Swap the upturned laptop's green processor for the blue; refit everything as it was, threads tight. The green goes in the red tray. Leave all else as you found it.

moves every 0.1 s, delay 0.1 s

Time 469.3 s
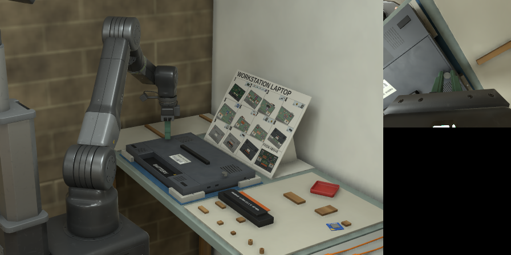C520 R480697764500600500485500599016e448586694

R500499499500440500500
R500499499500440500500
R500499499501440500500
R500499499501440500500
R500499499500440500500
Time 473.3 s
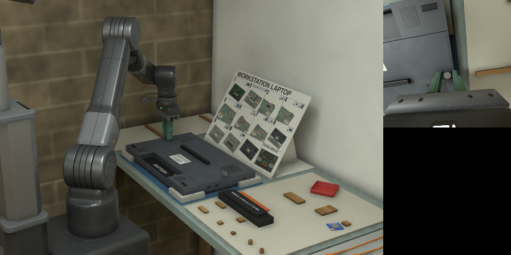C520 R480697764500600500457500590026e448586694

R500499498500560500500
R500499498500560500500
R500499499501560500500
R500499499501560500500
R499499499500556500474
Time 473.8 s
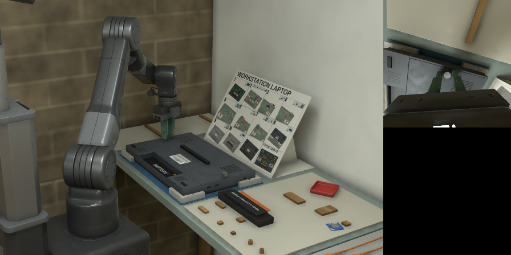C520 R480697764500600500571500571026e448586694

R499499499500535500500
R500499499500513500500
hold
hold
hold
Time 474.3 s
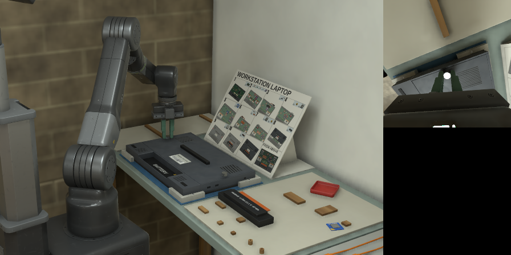C520 R480697764500600500597500524016e448586694

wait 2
R500499498500475500500
R500499498500450500500
R500499498500441500500
R500499498500440500500
R500499498500440500500
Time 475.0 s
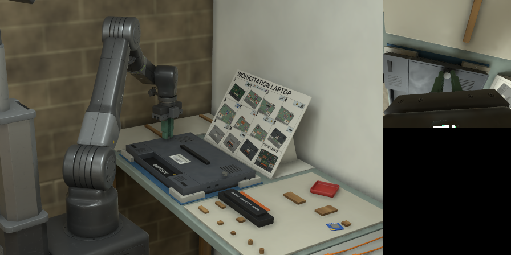C520 R480697764500600500559500581016e448586694

R500499499500440500500
R500499499500440500500
R500499499500440500500
R501498499500440500500
R501498499500440500500
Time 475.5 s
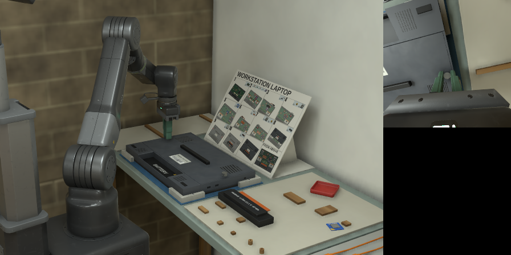C520 R480697764500600500453500588016e448586694

R500497499500440500500
R500497499500440500500
R500497499501440500500
R500496499501440500500
R500496499501440500500
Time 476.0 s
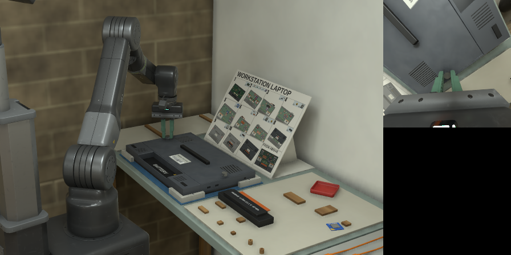C520 R480697764500600500400500496016e448586694

R500496499500440500500
R500496499500440500500
R500496499501440500500
R500496499501440500500
R499498499500440500500
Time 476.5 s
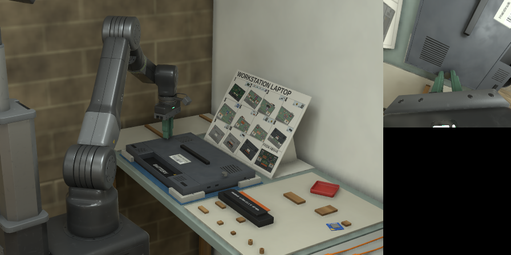C520 R480696764500600500460500408016e448586693

R499500499500440500500
R500500499500440500500
R500500498500440500500
R500499498500444500500
R500499498501465500500
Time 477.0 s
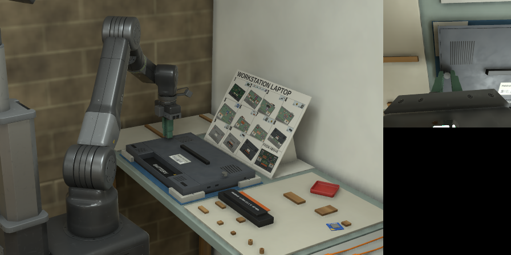C520 R480696764500600500556500417016e448586693

hold
R500499499500498500500
hold
hold
R499500498
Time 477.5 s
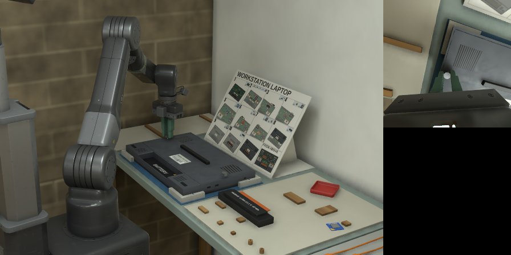C520 R480696764500600500579500439016e448586693

R500501498500500500510
R500501499
hold
hold
hold
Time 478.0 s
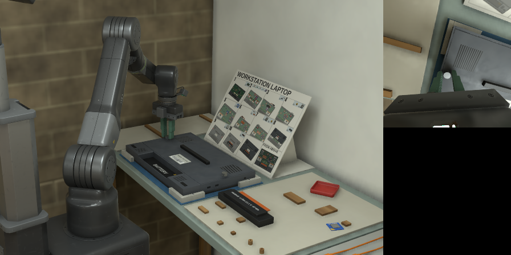C520 R480697764500600500579500439026e448586694

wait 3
R501489496500503500500
R503480492500509500504
R510479482501523500500
R517486472500537500500
R521491465500546500500
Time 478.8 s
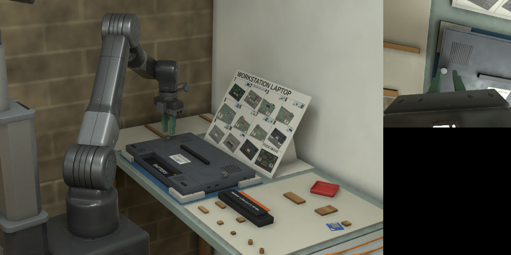C520 R482691760500600500568500427031e449582689

R522495463500550500500
R522497462500551500500
R522499461499551500500
R522500462500552500500
R522500463500551500500
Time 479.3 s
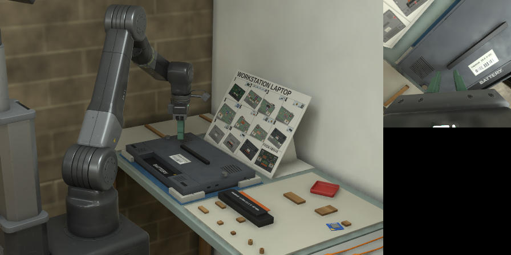C520 R494689741500600500483500401030e454575678

R519501467500544500500
R516502472499536500500
R511503480499527500500
R508503486500518500500
R504503491500511500500
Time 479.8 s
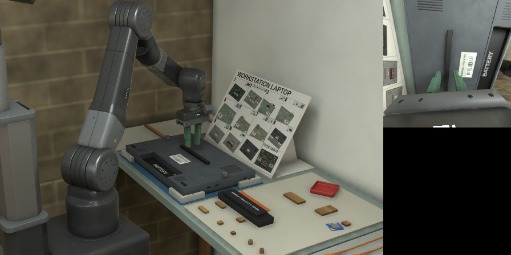C520 R503690726499600500420500440030e458572671

R502504494500506500500
hold
R500500498500501499500
hold
R499499499500500500500
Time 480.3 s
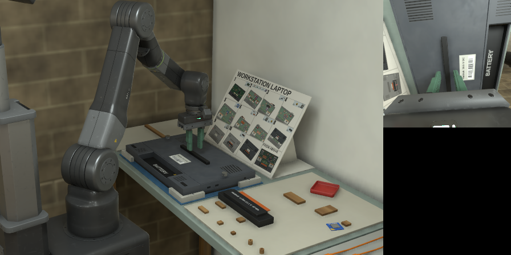C520 R505692723500600500414500449030e459572670

R500500499
R500506499
R499512499
R499512500
R499508500
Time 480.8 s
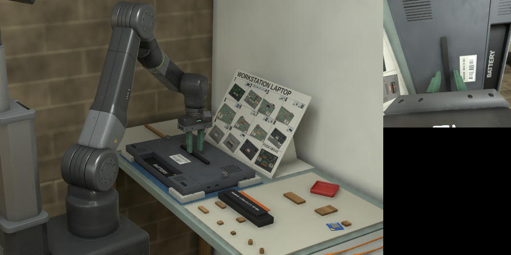C520 R504695723500600500414500450030e460573672

R499505499
R499504498
hold
hold
R500499499500500500470
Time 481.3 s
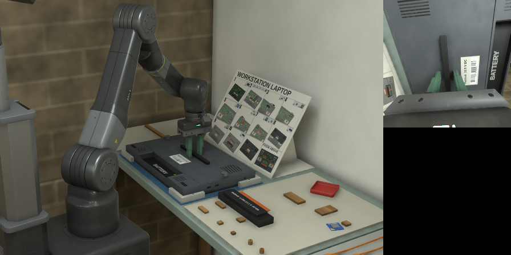C520 R504698723500600500414500450030e460574674

hold
hold
hold
hold
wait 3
R499493499
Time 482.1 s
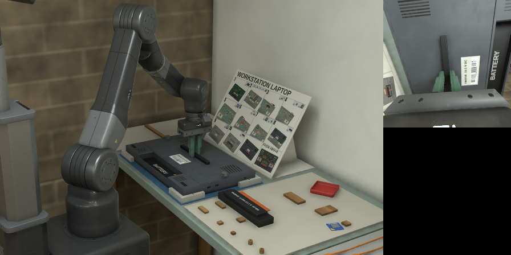C520 R504698723500600500414500450013e461574674

R499488499
R500487499
R500489499
R500493499
hold
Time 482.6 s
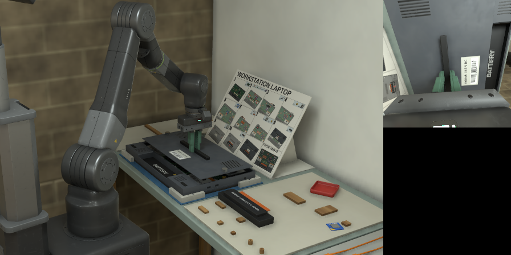C520 R504693723500600500414500450013e459572671

hold
R496488500500502500500
R490478501500504500500
R477477505500510500500
R465483509500516500500
R457491512500520500500
